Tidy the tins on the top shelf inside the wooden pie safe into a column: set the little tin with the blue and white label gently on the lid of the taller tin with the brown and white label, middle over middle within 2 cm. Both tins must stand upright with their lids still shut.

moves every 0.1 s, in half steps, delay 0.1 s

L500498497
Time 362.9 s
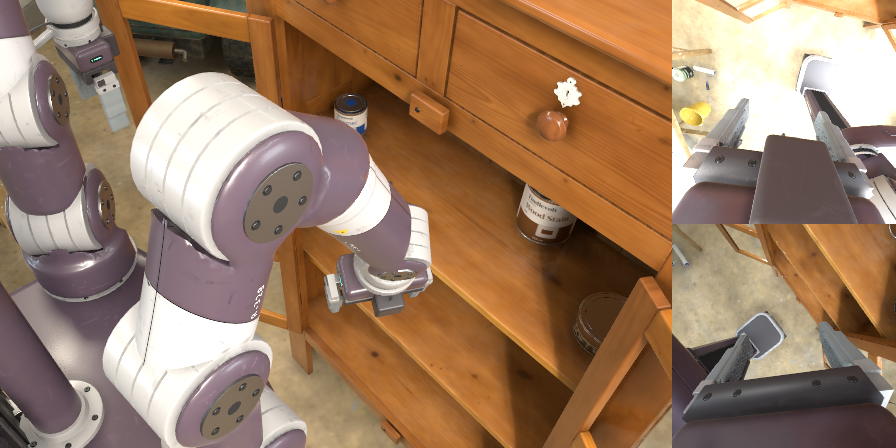C548 R510672372494592538598498521094e484564319 L408655448500600500565500424094e415561390

R502502499 L502502499
R500512497e499512498 L500512500e500512500
R500524497e498526497 L500524500e500528500
R499538498e499540498 L500536497e500540497
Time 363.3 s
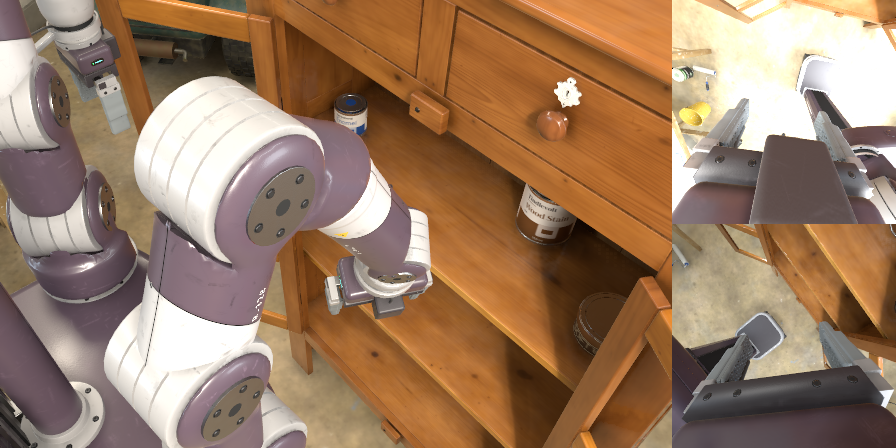C548 R510674372494592538598498521094e485565319 L408657448500600500565500424094e414562390

R500548500e502544503 L500546497e500544503
R502552499e508546507 L500552500e499544506
R502550499e505546504 L500550500e499544506
R502544499e500544500 L502544499e500544500
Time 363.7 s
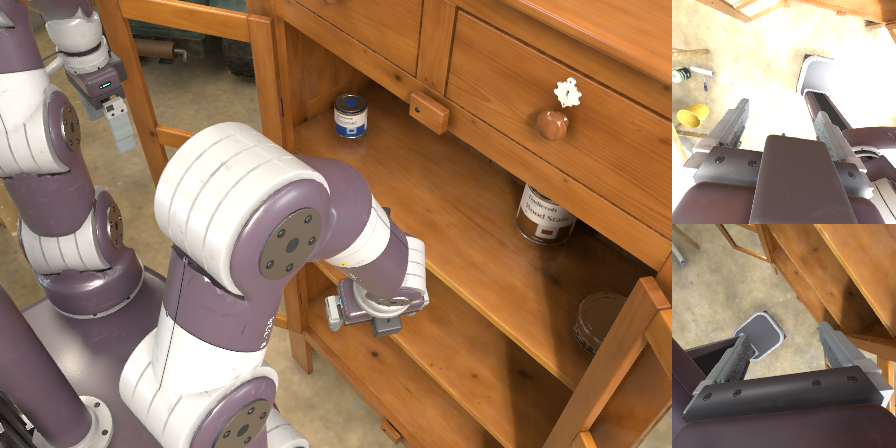C548 R510684372494592538598498521094e485574320 L408668448500600500565500424094e414571391

R499540498e499542498 L500540497e500542497
R499542498e499542498 L500540497e500542500
R500540497e500542500 L500540497e500540500
R500536497e499540498 L499538498e500540497
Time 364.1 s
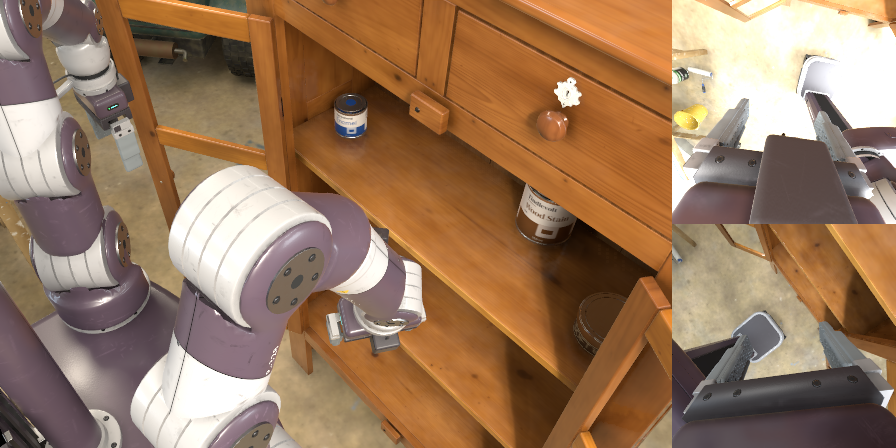C548 R510694372494592538598498521094e485584320 L408677448500600500565500424094e414580391

R499540498e500540500 L500540500e500542500
R500540500e500542500 L502538499e500542500
R502540499e500542500 L502538499e502540499
R502540499e500542500 L500540497e500542500
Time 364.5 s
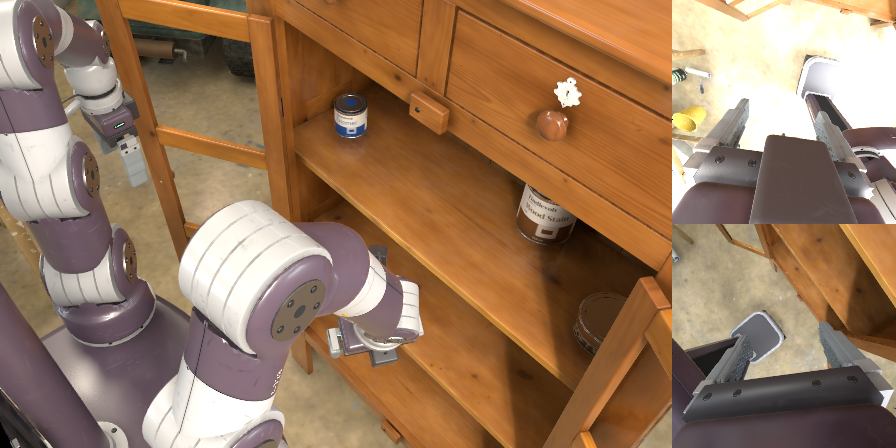C548 R510702372494592538598498521094e485592320 L408686448500600500565500424094e414589391

R500540497e500540500 L499540498e500542500
R499536498e498540497 L499536498e500542497
R500528500e491538492 L502526499e501540492
R500514500e492522493 L502514499e501524494
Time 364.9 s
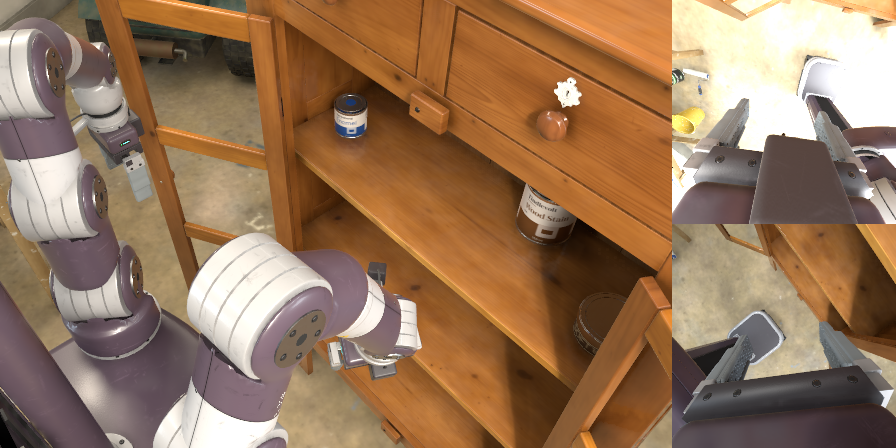C548 R510711372494592538598498521094e485601320 L408694448500600500565500424094e414598391

R500504497 L499504498
hold
hold
hold
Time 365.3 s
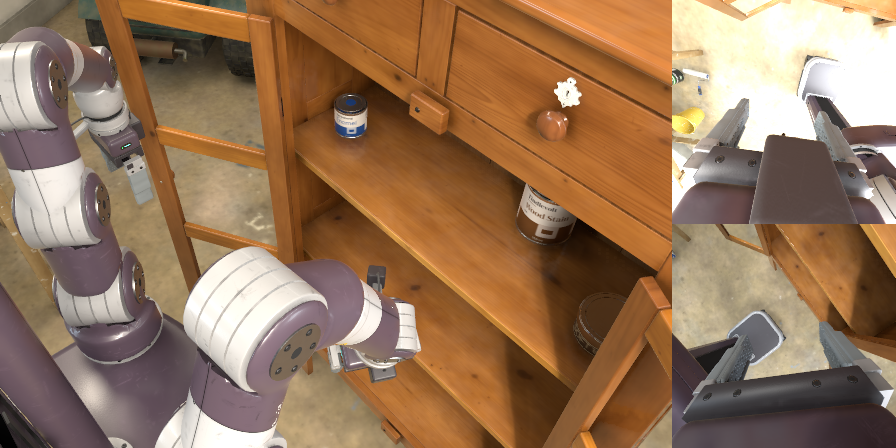C548 R510712372494592538598498521094e484604319 L408695448500600500565500424094e414601390

hold
L523504508507508500500
L547508520516516501500
L572512529523522500500
L586514535530524497500
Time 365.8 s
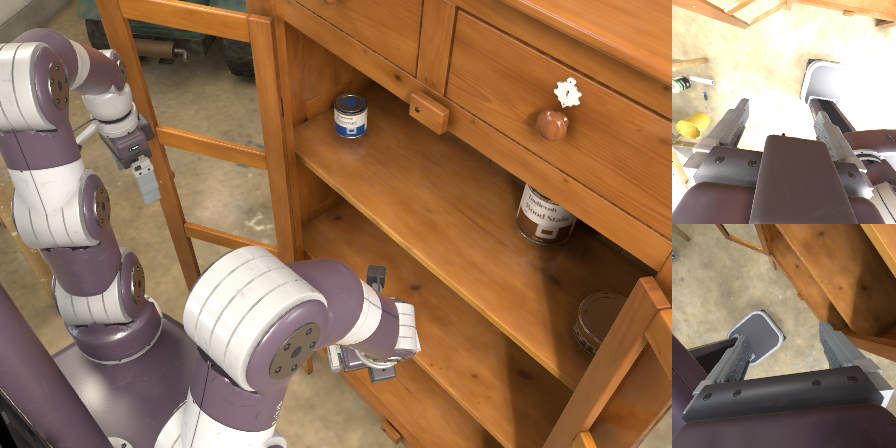C548 R509712372494592538598498521094e484604319 L412696450499600505561504420094e415601390

L598516537532524493500
L602516539532522489500
L602516539529518486500
L603514540530514483500
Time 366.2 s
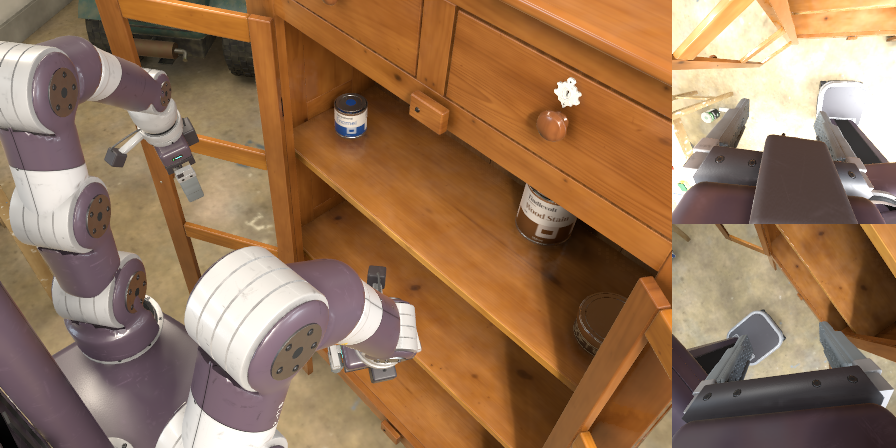C548 R510712372494592538598498521094e484604319 L432700458505596526547521414094e417601391

L603514540529510478500
L604514539528506477500
L603514540525502474500
L604514542522498469500
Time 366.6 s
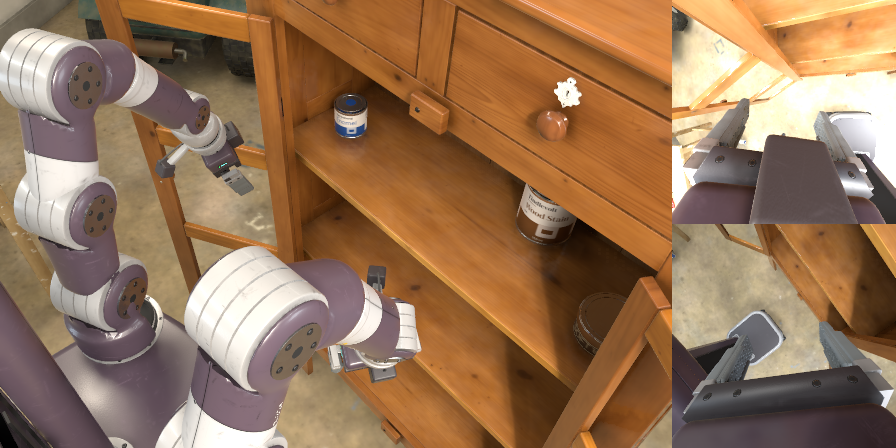C548 R510712372494592538598498521094e484604319 L453703468519588544544532416094e422603398

L604514545520492467500
L603516548518490464500
L595516554518484464500
L587516560515478464500
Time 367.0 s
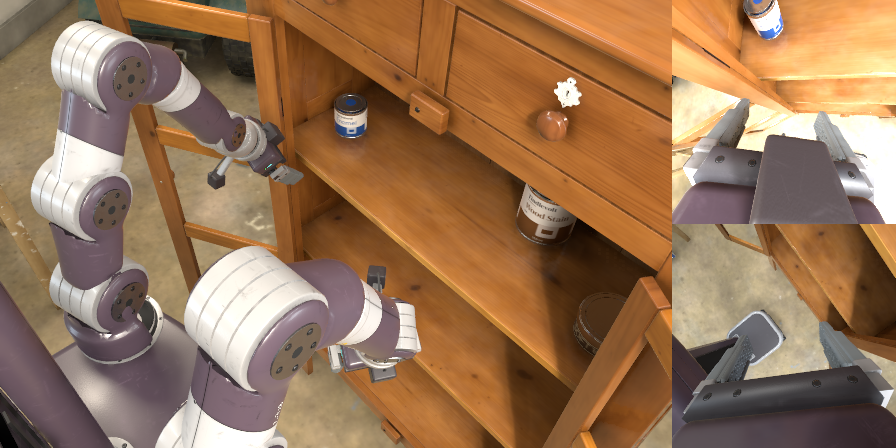C548 R510712372494592538598498521094e484604319 L474707479534575557556533424094e432609410

L579516568517472462500
L568516574517466462500
L558516577515462464500
L545516576515460464500
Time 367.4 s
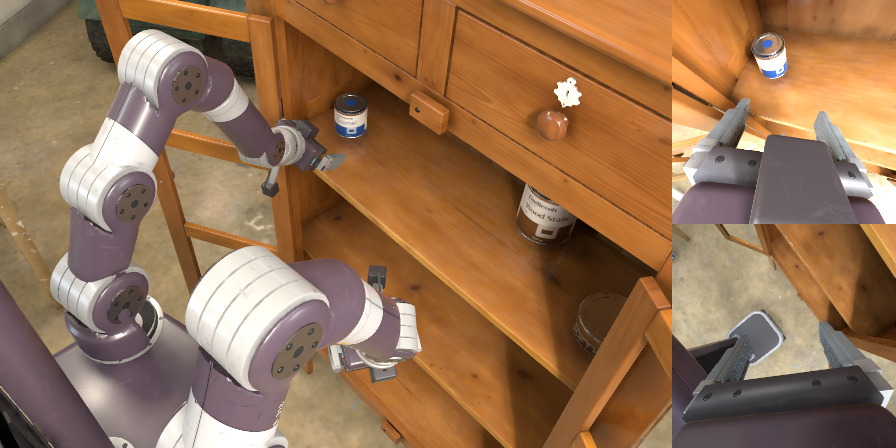C548 R510712372494592538598498521094e484604319 L491711493538558572577523441094e446620421

L532512569513462468500
L524510562511466472500
L516508551510472477500
L509506538510478483500
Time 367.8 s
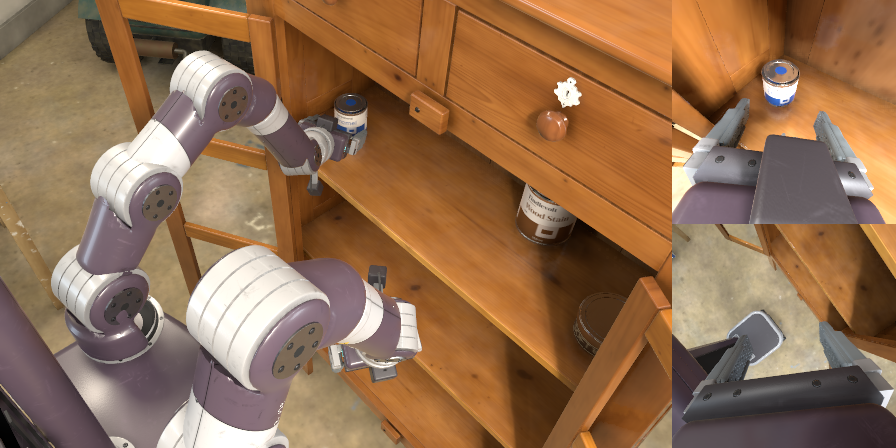C548 R510712372494592538598498521094e484604319 L499714509528543586594507466094e457633429

L503500520506488491500
L499498506502496496500
hold
hold
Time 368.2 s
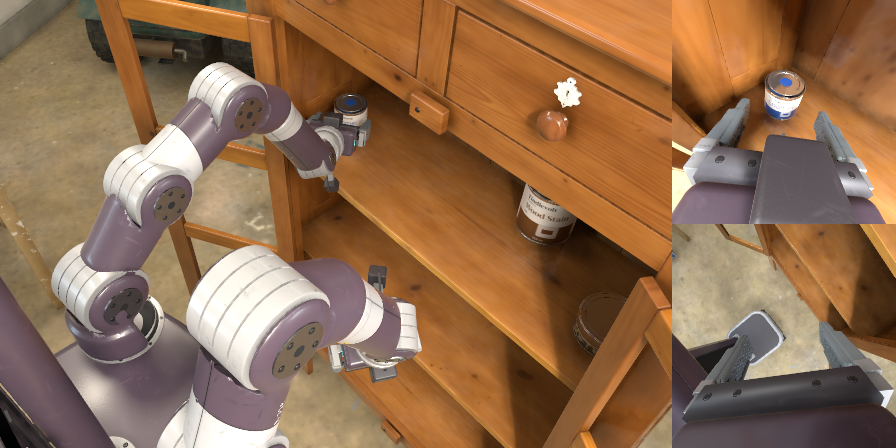C548 R510712372494592538598498521094e484604319 L501716515522538590597500476094e460638431

hold
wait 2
L499496498
hold
hold
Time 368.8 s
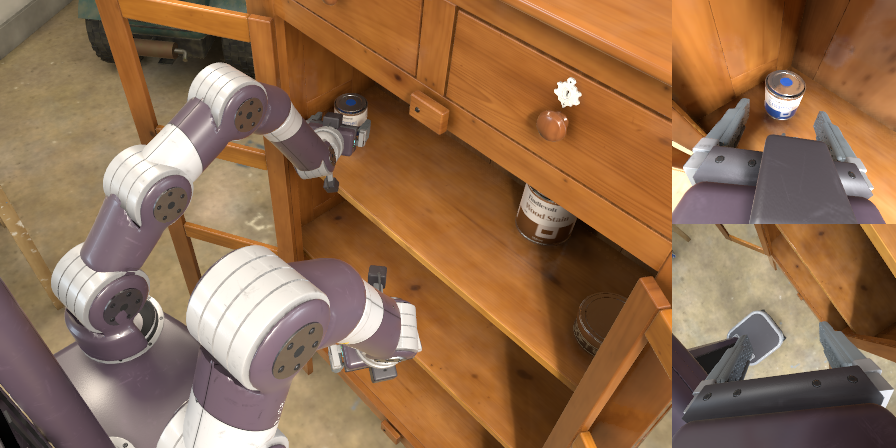C548 R510712372494592538598498521094e484604319 L501715515522538590597500476094e460638431

hold
L505504524
L512512549
L514516562502500499500
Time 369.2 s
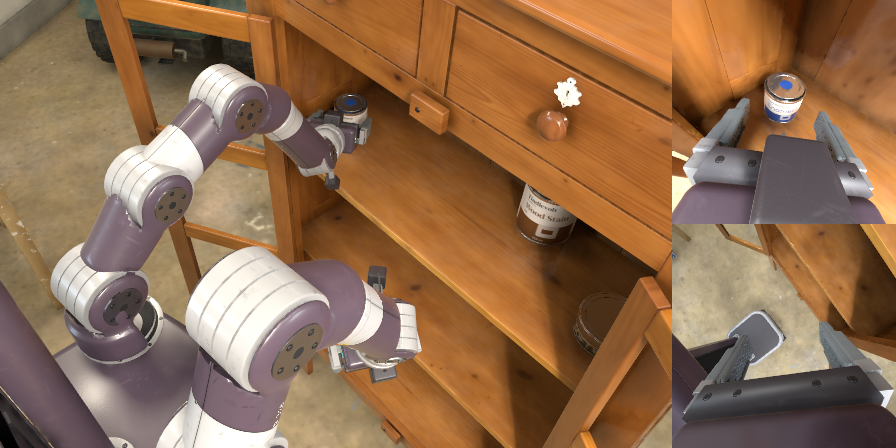C548 R510712372494592538598498521094e484604319 L501716518522538590597500476094e460640432

L515516564
L513512558
L512508546
L508504534
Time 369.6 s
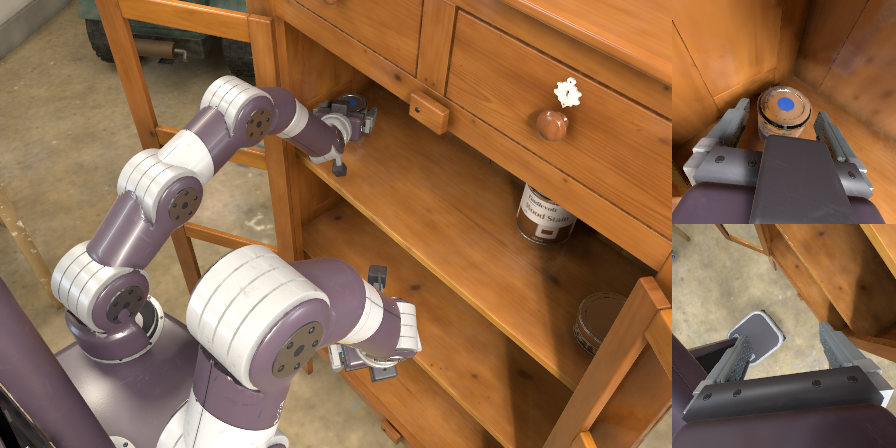C548 R510712372494592538598498521094e484604319 L505720531522537590597500476094e461649439

L505504524
L504500512
hold
L499498498
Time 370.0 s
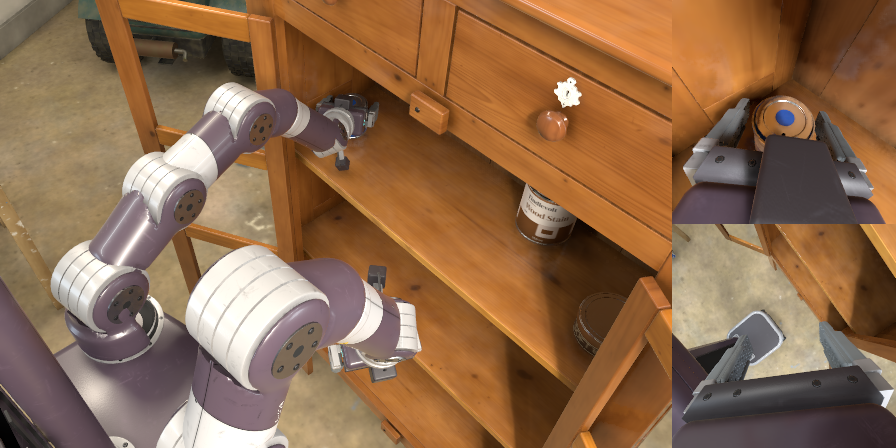C548 R510712372494592538598498521094e484604319 L506721536522537590597500476094e462654442

L498498497500500500460
L498498497500500500460
L499498498500500500460
L499500498500500500490
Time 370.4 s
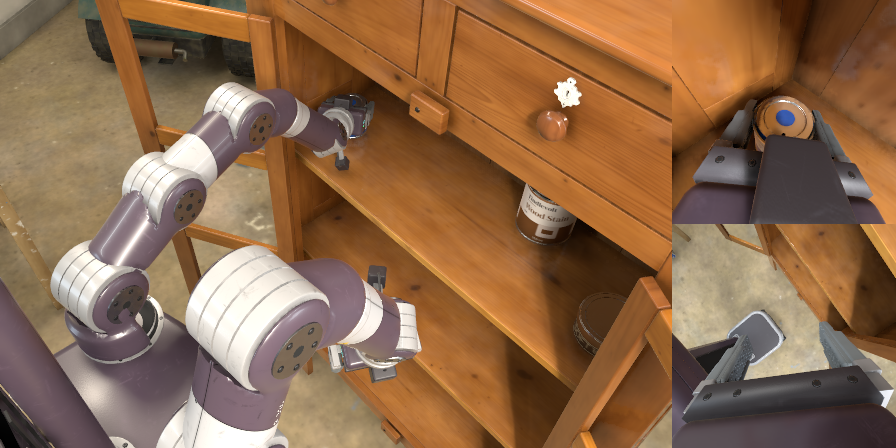C548 R510712372494592538598498521094e484604319 L506721536522537590597500476074e461654442

L499500498500500500490
L499500498500500500490
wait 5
L510480493500506500500
L525462486500514500500
L554456472499522498500
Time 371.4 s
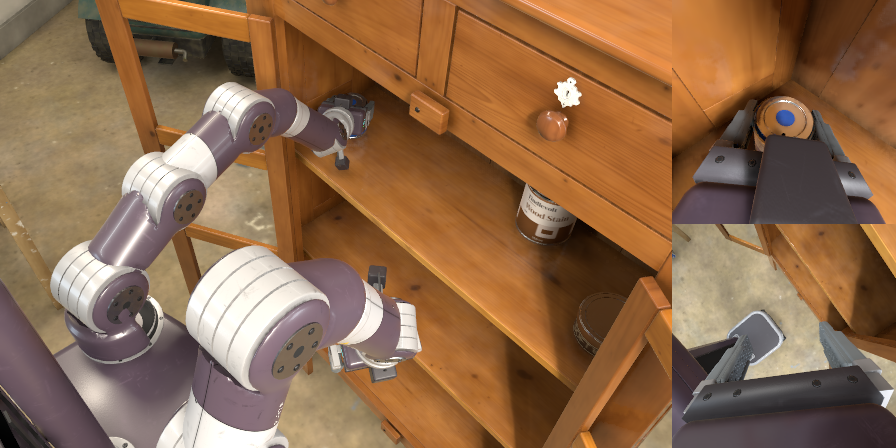C548 R510712372494592538598498521094e484604319 L507718535525537589596500473074e461651441

L579464458499528498500
L594468449502532499500
L599472446502534499500
L600474443502532499500
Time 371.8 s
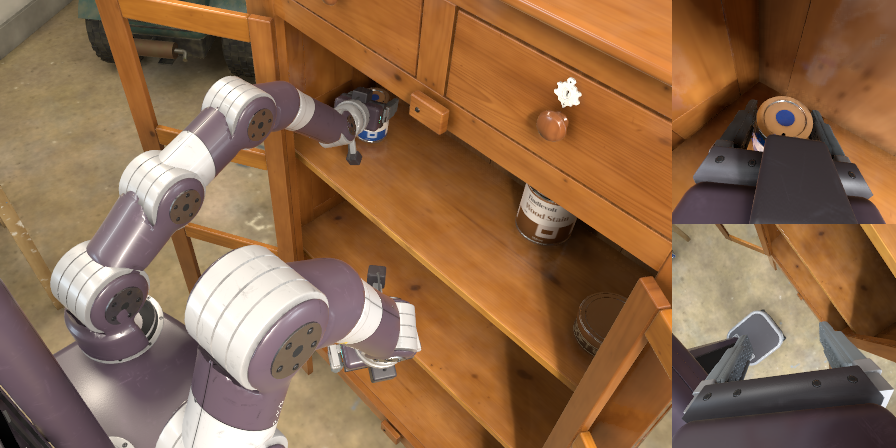C548 R510712372494592538598498521094e484604319 L524712527543537582589500454074e464648437

L597474442500530500500
L593470440500530500500
L592466439502530499500
L590464437500528497500
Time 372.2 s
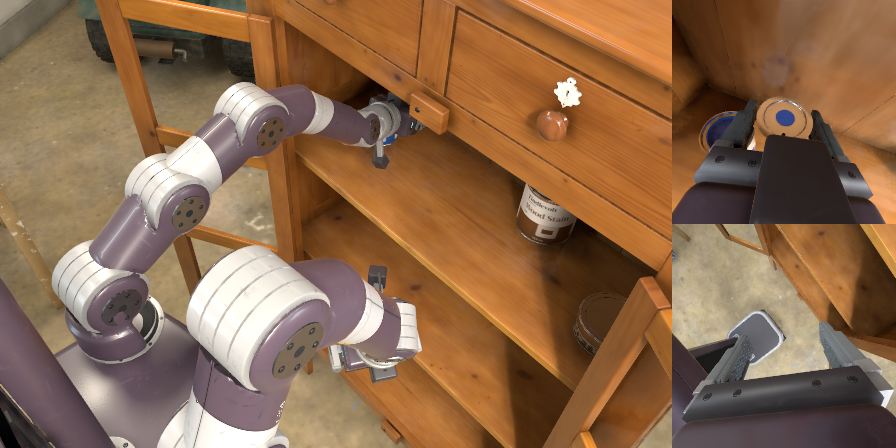C548 R510712372494592538598498521094e484604319 L543707517558537573578500438074e468648433

L589462436499526498500
L586460431500526500500
L583460428502524499500
L579462426500520497500
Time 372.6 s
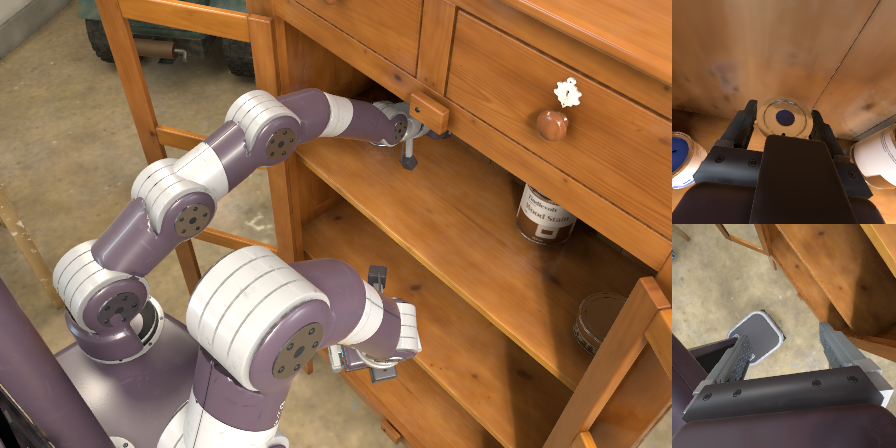C548 R510712372494592538598498521094e484604319 L562700503571537561565500424074e472649428

L576462425500518497500
L574460422502516499500
L572462419500516500500
L568466417500516500500
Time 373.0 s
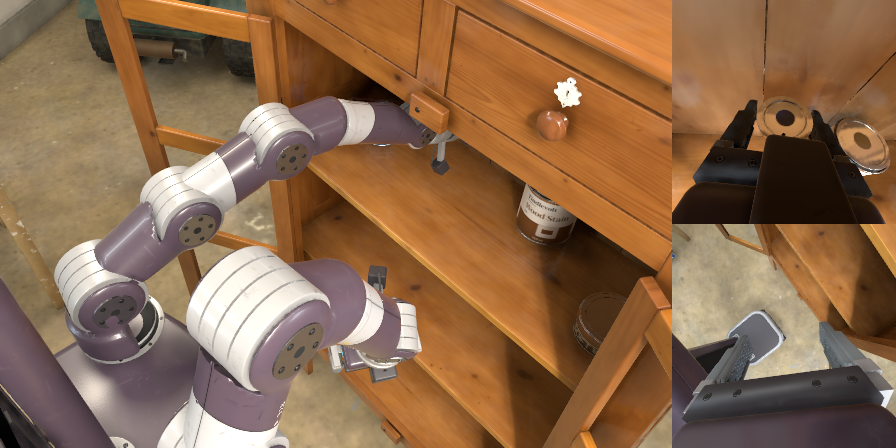C548 R510712372494592538598498521094e484604319 L578692488578536551554500416074e478650423

L562478419499514498500
L555484424500514497500
L548494431502512499500
L538496441502510499500
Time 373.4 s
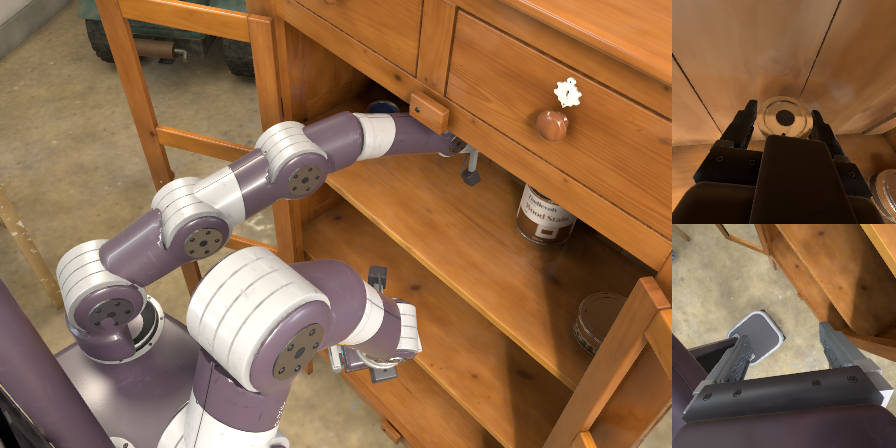C548 R510712372494592538598498521094e484604319 L593687471584536541544500410074e484656415

L533498448500510497500
L525498456499508498500
L519498468500506500500
L510496480
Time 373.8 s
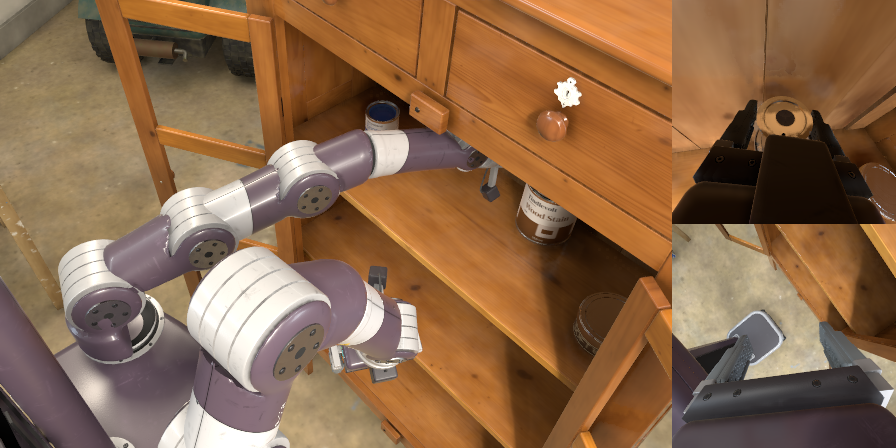C548 R510712372494592538598498521094e484604319 L600687461586535536539500408074e486659413

hold
hold
hold
hold
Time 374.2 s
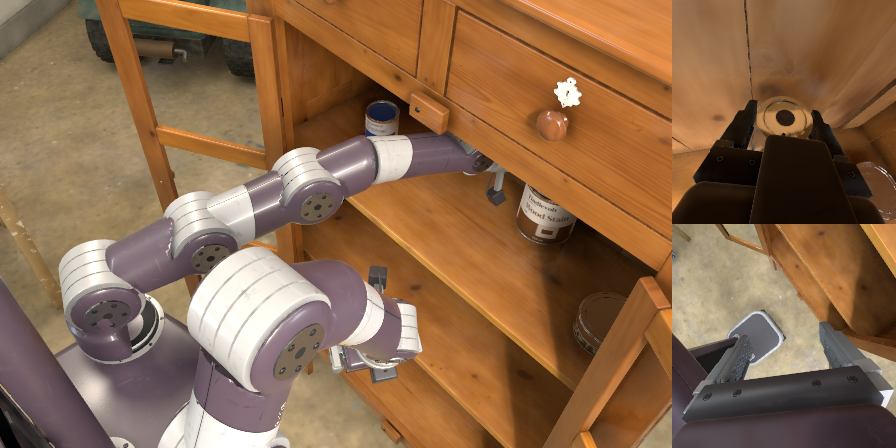C548 R510712372494592538598498521094e484604319 L602687459587535535538500407074e487661412

hold
L494496499
hold
hold
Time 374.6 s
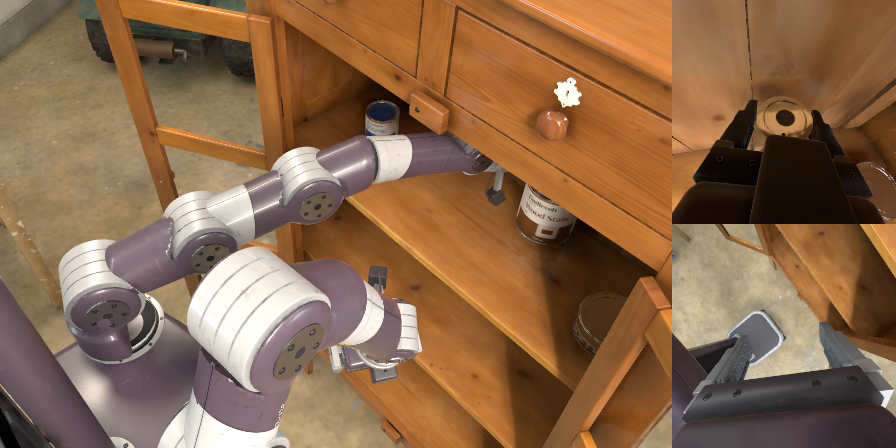C548 R510712372494592538598498521094e484604319 L601687459587535535538500407074e487660412

L496498501
hold
hold
hold
